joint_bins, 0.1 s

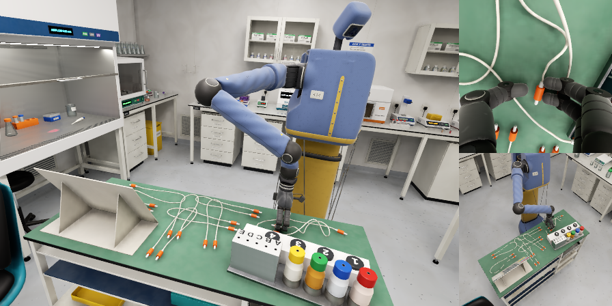R joints 85 28 -118 115 -62 -24 160, 617 -81 9, 13 2 -99, 96 23 14, 24, tips 0 -24 158, 15 22 160, -15 23 160. Torso joints 908. Base. Camera 1546 7 718, -86 -33 -38, -38 92 6

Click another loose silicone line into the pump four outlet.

128 128 129 127 127 134 127 41 128 128 128 128 128 128 128 128 128 128 128 128 128
